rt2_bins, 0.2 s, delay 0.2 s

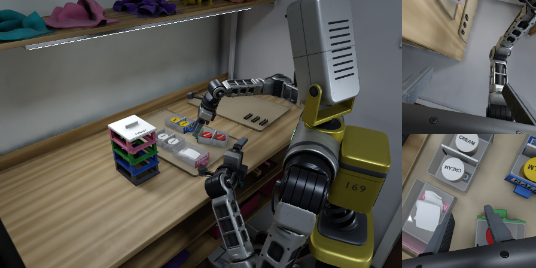R 528 -212 78, 37 16 -92, 42 -91 1, 48. L 265 -27 146, 0 -99 -17, 0 -17 99, 110. Base. Camera 46 761 738, 36 -77 -53, -90 -43 1

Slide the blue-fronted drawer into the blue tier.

0 134 106 124 130 107 81 144 128 128 128 128 128 128 0 128 128 128
